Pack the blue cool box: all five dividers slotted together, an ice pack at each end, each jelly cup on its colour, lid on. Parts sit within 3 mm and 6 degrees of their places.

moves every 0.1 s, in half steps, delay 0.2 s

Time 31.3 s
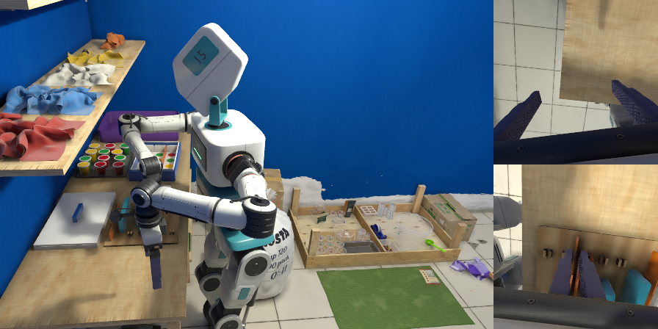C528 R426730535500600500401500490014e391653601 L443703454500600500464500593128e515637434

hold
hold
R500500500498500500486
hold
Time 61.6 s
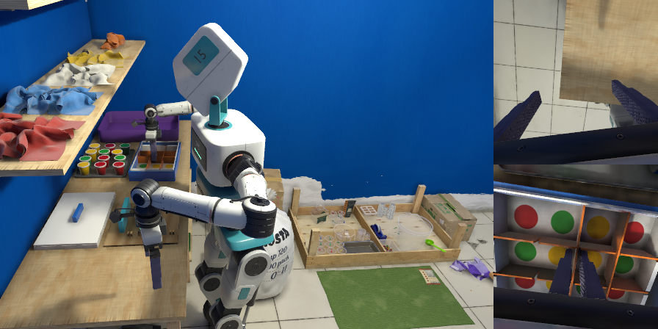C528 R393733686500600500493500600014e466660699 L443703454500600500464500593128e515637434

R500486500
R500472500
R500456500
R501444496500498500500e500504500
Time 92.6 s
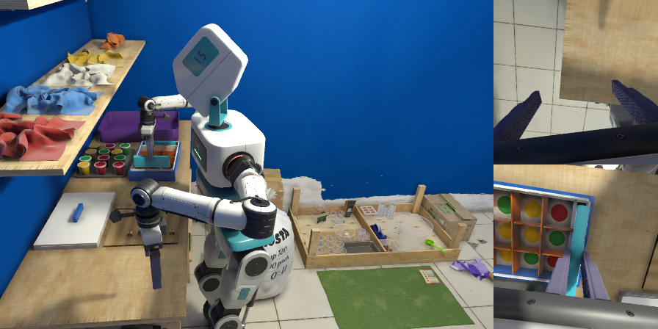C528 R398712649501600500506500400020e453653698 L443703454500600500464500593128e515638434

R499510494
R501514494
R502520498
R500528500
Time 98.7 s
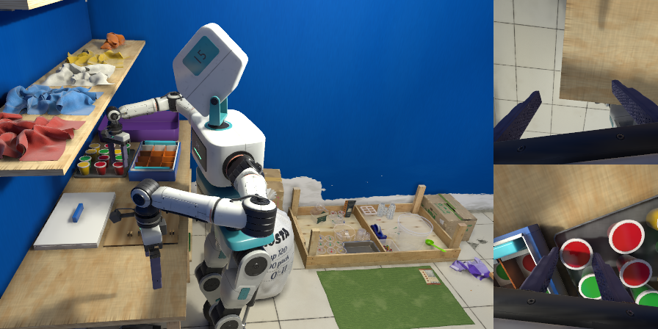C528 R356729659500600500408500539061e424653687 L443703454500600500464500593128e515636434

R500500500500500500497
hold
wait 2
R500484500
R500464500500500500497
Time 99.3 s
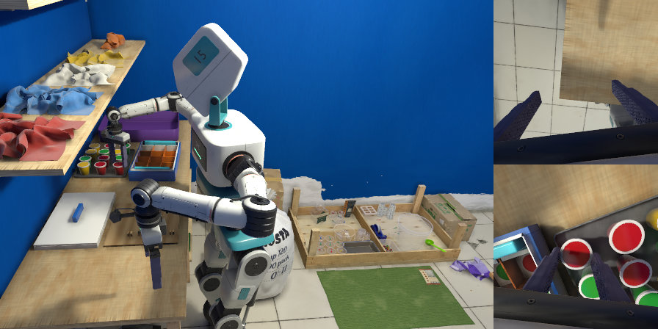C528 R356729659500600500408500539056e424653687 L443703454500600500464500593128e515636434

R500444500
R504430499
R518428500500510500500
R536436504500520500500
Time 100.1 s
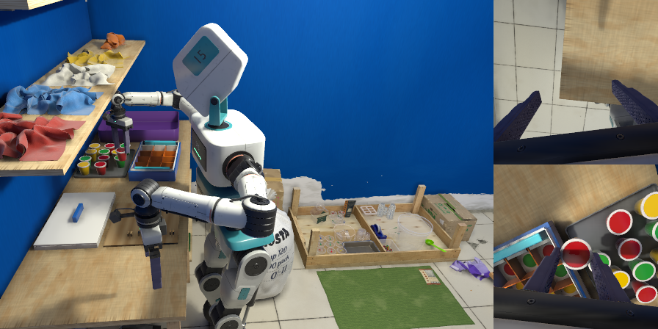C528 R366708659499600500416500554055e435652693 L443703454500600500464500593128e515636434

R562516504500530498500
R537526502500522498500
R517520502500512498500
hold
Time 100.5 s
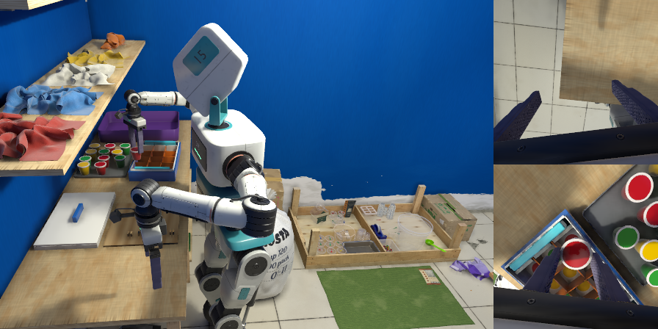C528 R381710661499600500431500573055e446653697 L443703454500600500464500593128e515636434

hold
hold
R500516500
R500534500
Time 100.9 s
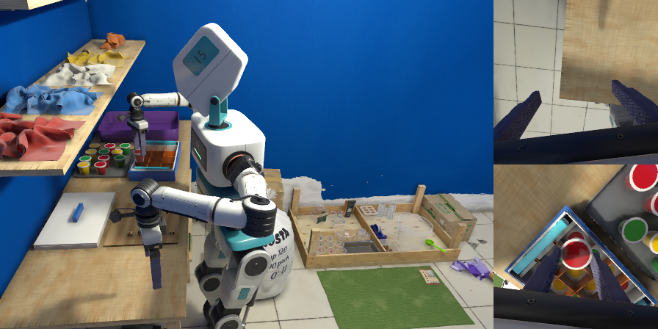C528 R382712661500600500434500575055e447653697 L443703454500600500464500593128e515636434

R500544502
R500546502
R500544500e502506500
R500538500
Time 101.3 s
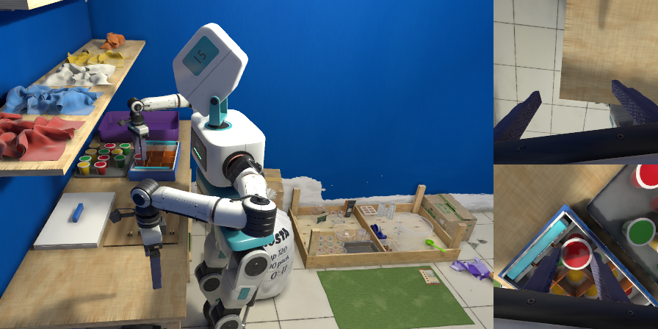C528 R382720661500600500434500575055e448653697 L443703454500600500464500593128e515636434

R500528500
R500520500500500500505
R500510500
hold
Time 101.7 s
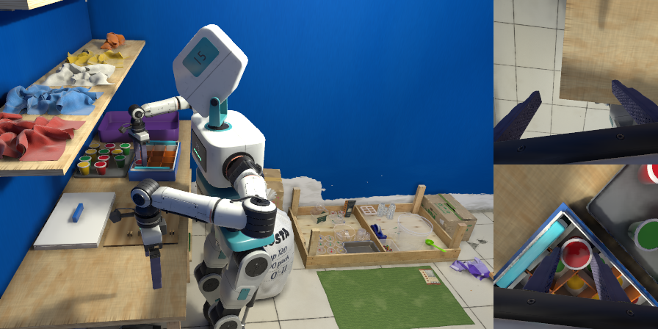C528 R382727661500600500434500575055e447653697 L443703454500600500464500593128e515637434

R500500500
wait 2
R500492500
R500484500
R500474500
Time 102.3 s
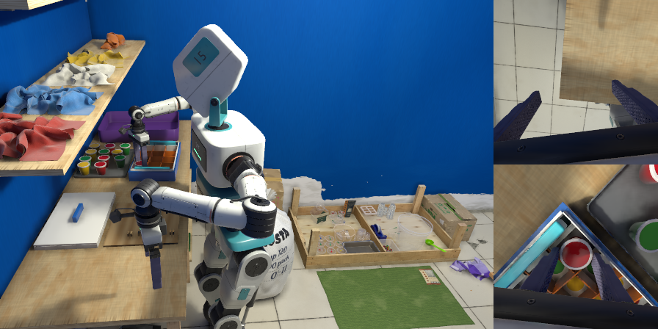C528 R382728661500600500434500575060e447653697 L443703454500600500464500593128e515637434

R498466500500502500500
R488462503500508500500
R476462503500518500500
R464474506500526500500
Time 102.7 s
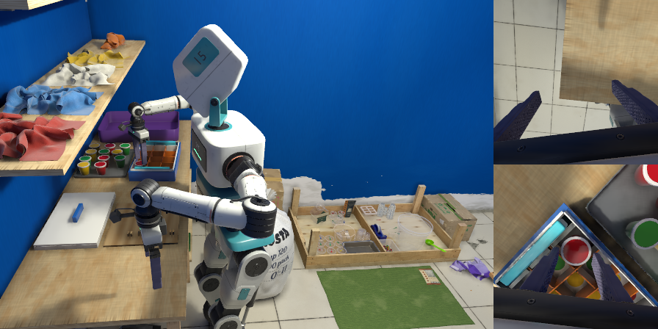C528 R382721661500600500435500576060e447653697 L443703454500600500464500593128e515637434

R459488509500532500507
R457496510500534500500
R457500510502536500500
R457500510502536500500
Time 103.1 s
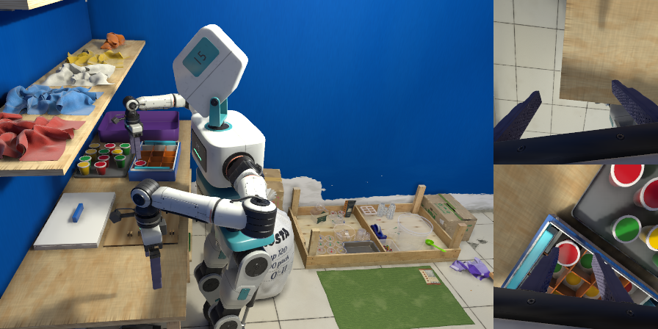C528 R374716663500600499452501588060e440653695 L443703454500600500464500593128e515637434

R457500510500534502500
R457500510500534502500
R457500510500534502500e468492485
R457500508500534500500e468492485
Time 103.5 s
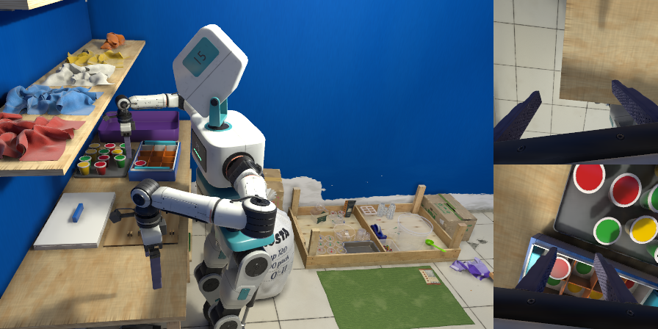C528 R364716665500600500477500597067e433653692 L443703454500600500464500593128e515637434

R457500510500534500500e467494483
R457502510500534502500e469496480 Le500506500
R457500510500534502500
R457498508500534502500
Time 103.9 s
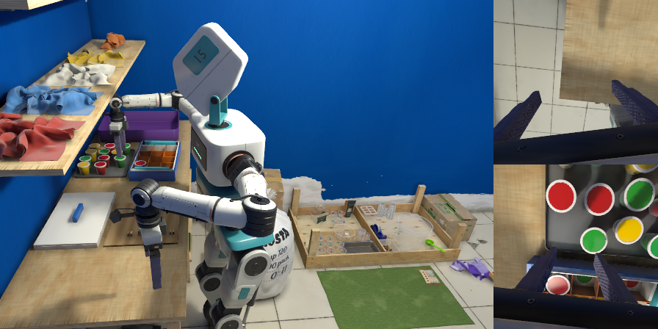C528 R355716667501600499503500600067e426652688 L443703454500600500464500593128e515636434

R457500510502534500500
R457500510502534500500
R457500508500534502500
R457502508500534502500
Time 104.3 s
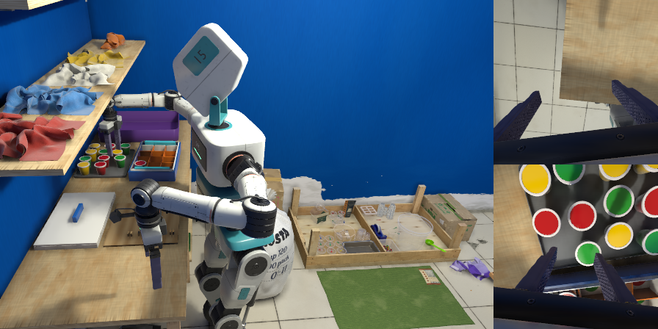C528 R345716669501600500529500596067e418651683 L443703454500600500464500593128e515637434

R457506510500534500500
R461516509500534500500
R467524507502534502500
R479524505502528502500
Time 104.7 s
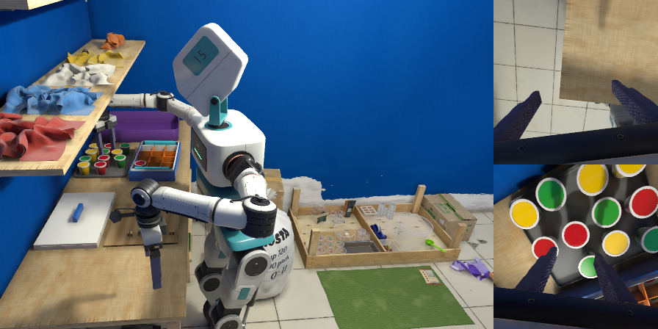C528 R336717671501600499553500585067e410651675 L443703454500600500464500593128e515637434

R490522502500520502500
R496514501500510502500
hold
hold
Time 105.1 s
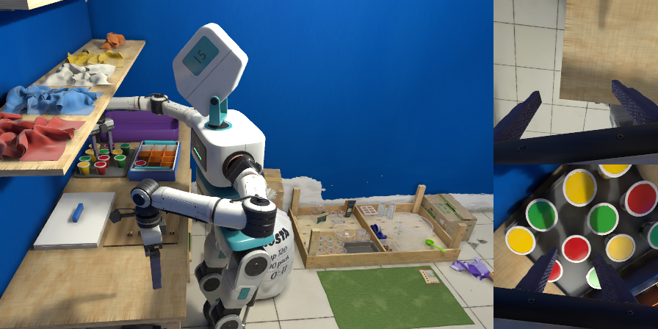C528 R332723672500600500568500573067e407653673 L443703454500600500464500593128e515637434

hold
R502510500500500500497
R502522502
R502530502
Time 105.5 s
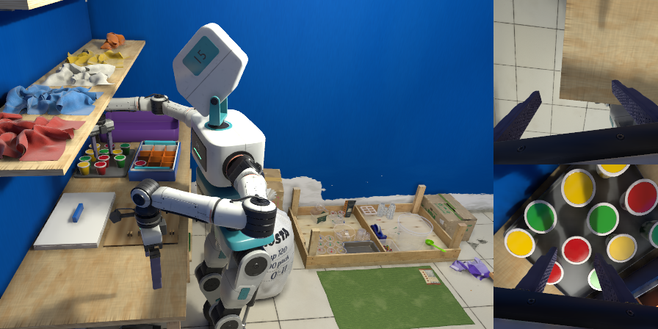C528 R332723672500600500568500573067e408653673 L443703454500600500464500593128e515637434

R500526500
R500516500500500500497
hold
hold
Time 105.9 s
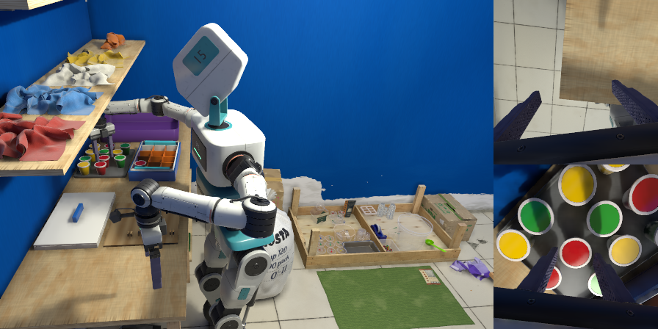C528 R333729672500600500568500573061e408655673 L443703454500600500464500593128e515637434

R500500500500500500497
hold
R500500500500500500497
hold
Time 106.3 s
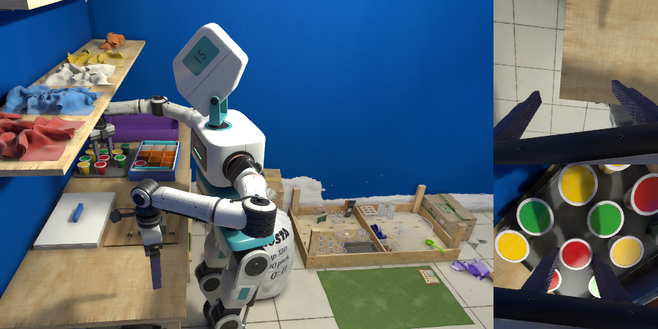C528 R333729672500600500568500573057e408655673 L443703454500600500464500593128e515637434

hold
R500500500500500500497
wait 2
R500484500
R500464500
R500444500
R504430501
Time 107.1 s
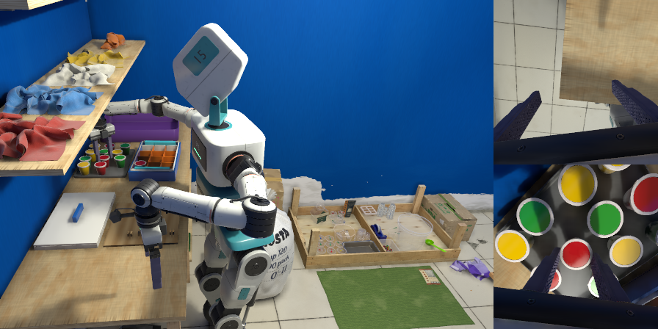C528 R333727672500600500568500573055e408653673 L443703454500600500464500593128e515637434

R518426514500498498500
R538432530500494498500
R560456550500492500500
R578480564500492500500
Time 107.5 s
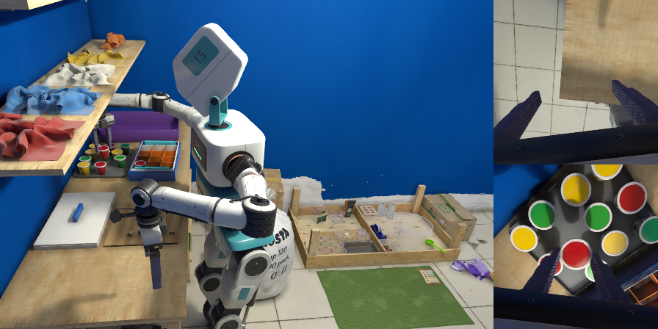C528 R335712674500600500568500574055e411649677 L443703454500600500464500593128e515637434

R587494569500492500500
R587500567500492500500
R585500567500492498500
R585500569500492498500
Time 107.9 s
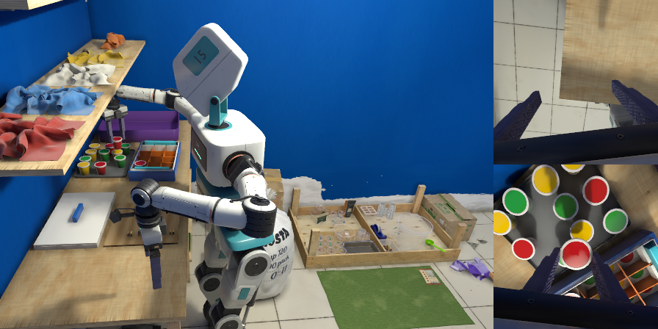C528 R352707688499600500563500578055e429651690 L443703454500600500464500593128e515637434

R585500569500492498500
R582504566500492498500e575520524 Le500498500
R564516549500494500500
R540526532500496500500
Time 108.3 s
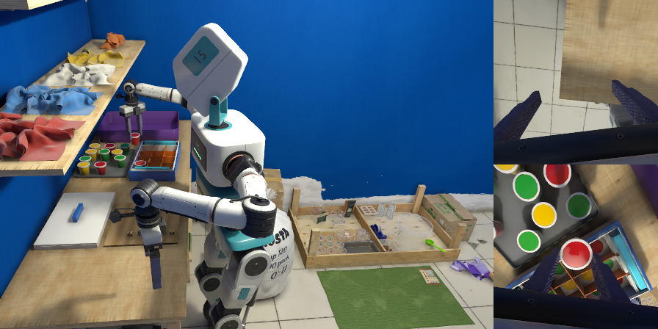C528 R371708703500600500558500581055e447654697 L443703454500600500464500593128e515637434

R520520516500496498500
hold
hold
hold
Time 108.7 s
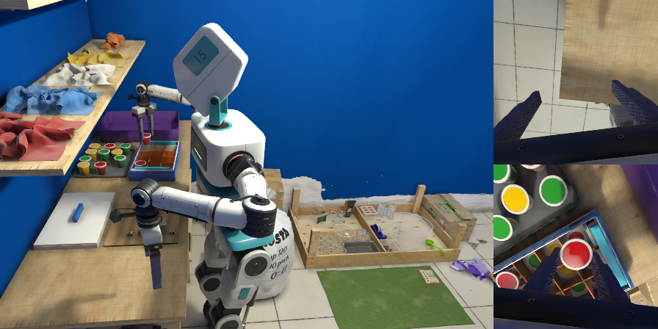C528 R379712709500600500555500584055e452656698 L443703454500600500464500593128e515637434

R498516500
R498534500500502500500
R500544502
R502546502
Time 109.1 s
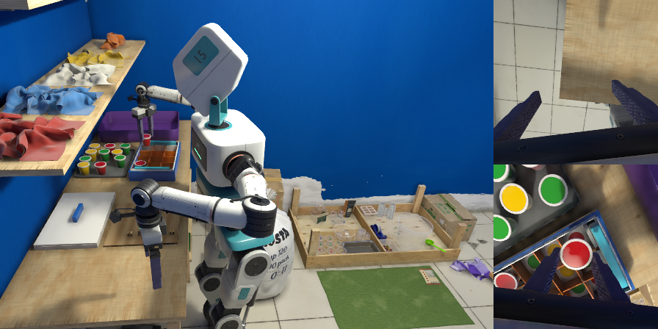C528 R379715709500600500555500583055e453656698 L443703454500600500464500593128e515637434

R502544500
R500538500
R498528500
R498520498500500500504
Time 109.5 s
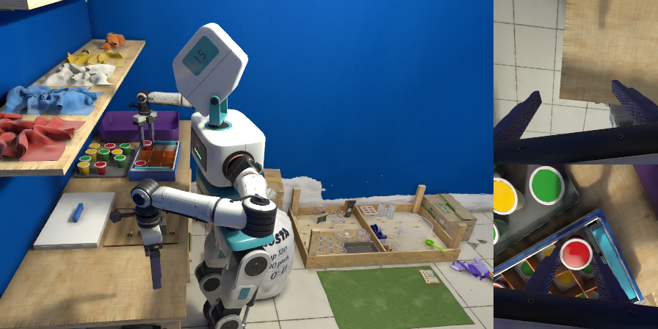C528 R379725709500600500556500583055e453655698 L443703454500600500464500593128e515637434

hold
R500502500
hold
hold
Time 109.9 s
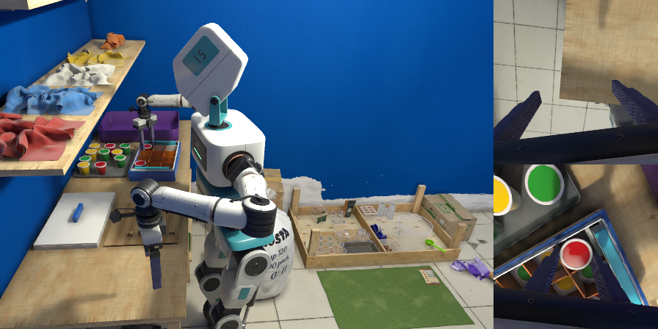C528 R379728709500600500556500583059e453655698 L443703454500600500464500593128e515637434

hold
R500494500
R500484500
R500474500
R499466496e502504500
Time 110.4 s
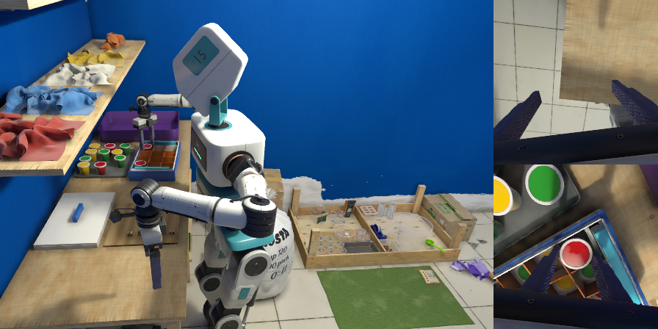C528 R379726709500600500556500583059e453655698 L443703454500600500464500593128e515637434

R485460479500496500500e487504497
R468458456500494500500e470498494
R451472435500492500500
R442492423500488500510
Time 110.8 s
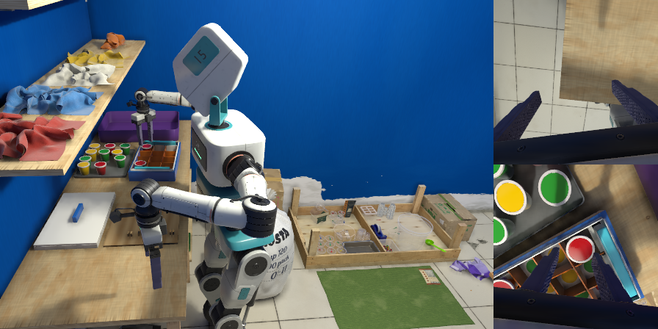C528 R375718704500600500554500584059e450655698 L443703454500600500464500593128e515637434

R437500420500488500500
R439502419500488500500
R439504419500488500500
R442510423500488500500
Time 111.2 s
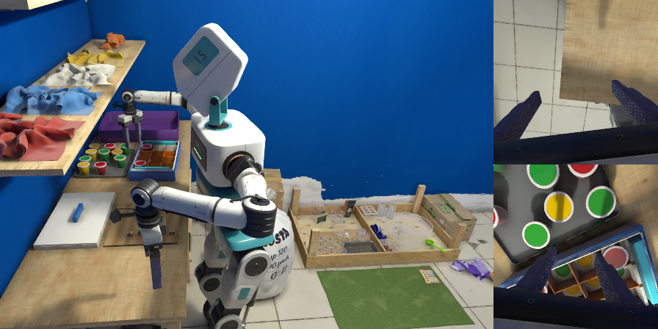C528 R362717687500600500546500589069e437653694 L443703454500600500464500593128e515637434

R459526446500490500500
R477536470
R492526490498498502500
R497508497498498502500
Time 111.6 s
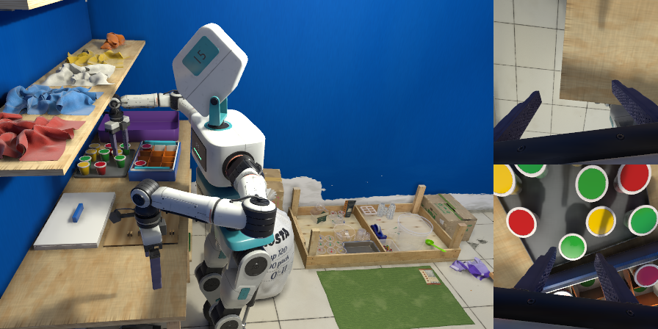C528 R353722675501600501540499592069e426652688 L443703454500600500464500593128e515637434

hold
hold
R502512502500500500497
R502524502
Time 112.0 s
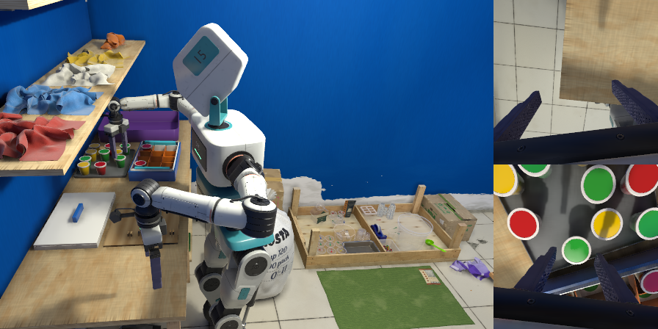C528 R352723675500600500539500592069e426652688 L443703454500600500464500593128e515637434

R502530500
R500526498
R500516500500500500497
hold
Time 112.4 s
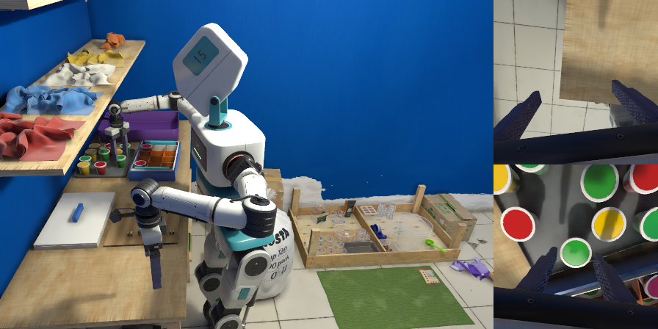C528 R353728675500600500539500592066e426653688 L443703454500600500464500593128e515637434

hold
R500500500500500500497
hold
R500500500500500500497
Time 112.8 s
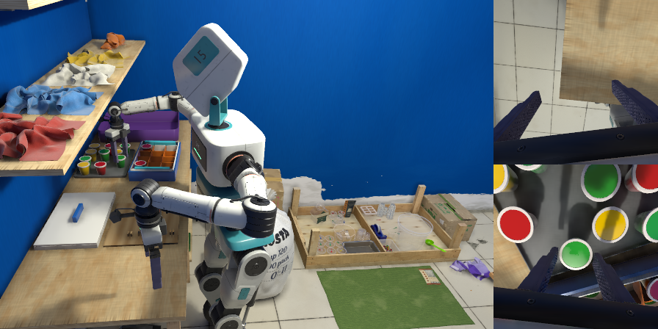C528 R353729675500600500539500592060e426653688 L443703454500600500464500593128e515637434

hold
R500500500500500500497
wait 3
R500484500
R500464500500500500497
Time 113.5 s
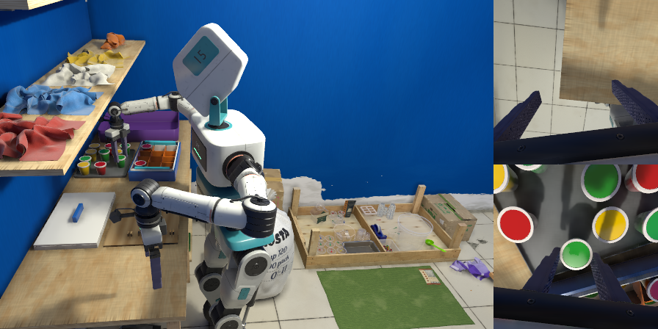C528 R353729675500600500539500592056e426653688 L443703454500600500464500593128e515637434

R500444500
R502432500500498500500
R508434500500490500500
R516446500500480500500
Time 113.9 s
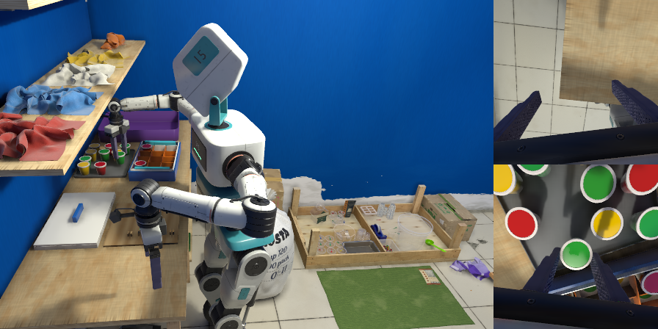C528 R353720675500600500539500592055e427652689 L443703454500600500464500593128e515637434

R525462503500470500500
R532476505500464500500
R536486504500462500500
R538490504500462498500
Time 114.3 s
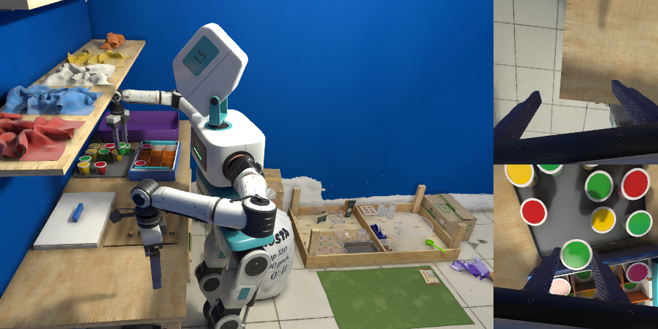C528 R357709675499600500522500597055e431652691 L443703454500600500464500593128e515637434

R540494505500464498500
R542498505500464500500
R542500503500462500500
R540500503500462500500e533514511 Le500498500
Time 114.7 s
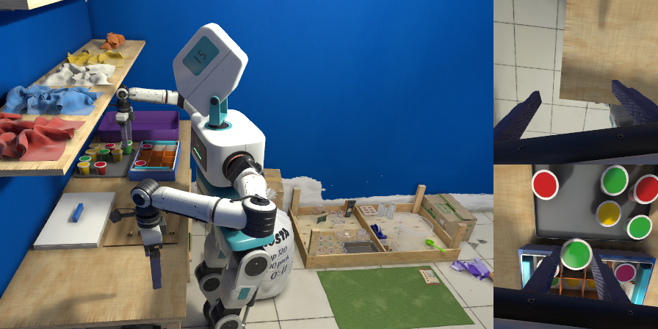C528 R365708676500600500494500600055e439652695 L443703454500600500464500593128e515637434

R540500505500462498500
R540502505500464498500
R540508503500464500500
R533512503500464500500
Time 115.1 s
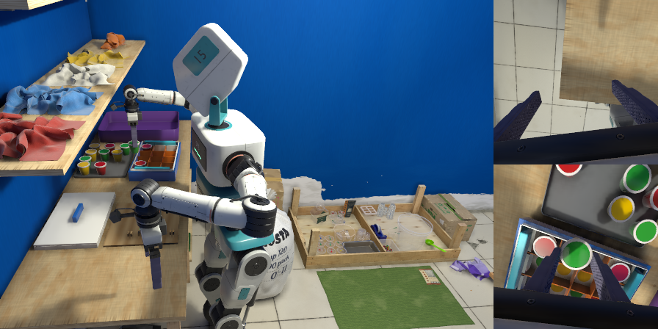C528 R374708677500600500465500594055e446655697 L443703454500600500464500593128e515636434

R523516503500470500500
R513518501500478498500
R504512501500488498500
hold
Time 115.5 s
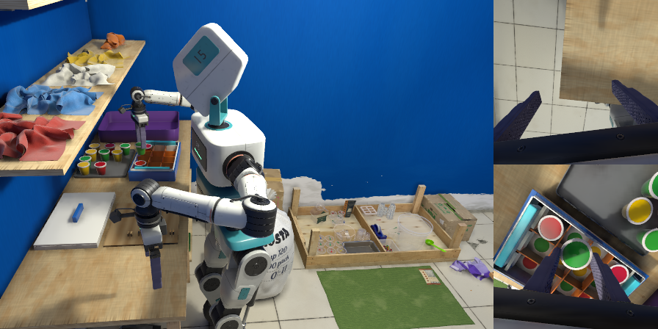C528 R381711677499600500444500583055e452656698 L443703454500600500464500593128e515636434

hold
hold
R500516500
R500532500
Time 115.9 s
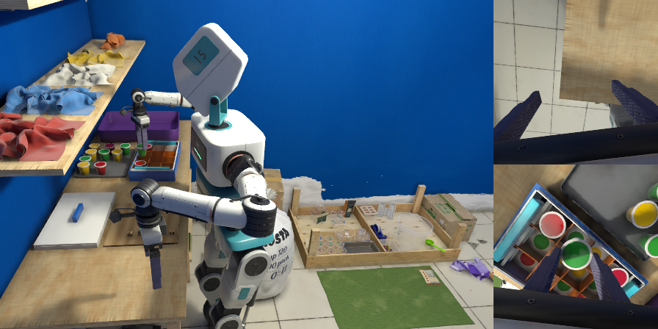C528 R381712678500600500441500581055e452656698 L443703454500600500464500593128e515636434

R502544500
R500546500e506506501
R500544500
R500538500
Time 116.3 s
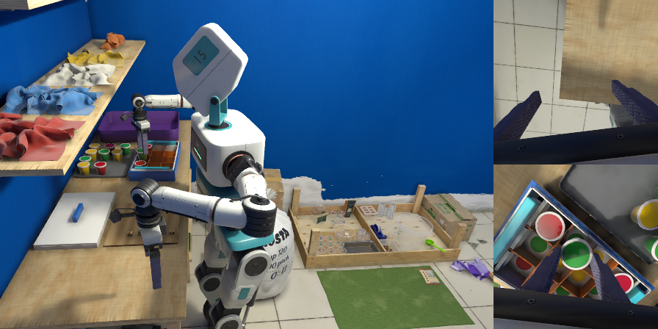C528 R381721678500600500441500581055e453656698 L443703454500600500464500593128e515637434

R500530500
R500520500500500502505
R500510500
hold
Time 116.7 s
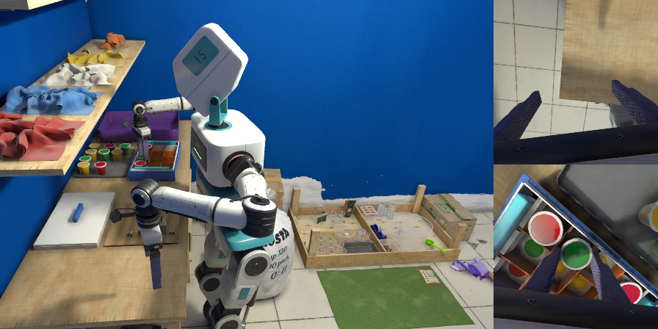C528 R381727678500600500441500581055e453656698 L443703454500600500464500593128e515637434

hold
hold
hold
R500492500
R500482500
